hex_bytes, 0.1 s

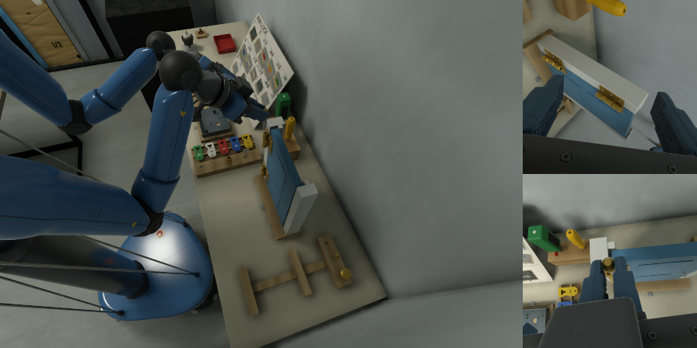R 13 461 444, 66 70 27, 37 1 -93, 13. L -79 547 591, 81 53 -25, 55 -83 2, 94. Base. Camera 862, 3 86 50, 100 -3 0

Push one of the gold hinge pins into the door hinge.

7DA7C384B7EB7FF800FFC800800800800800800011800800800
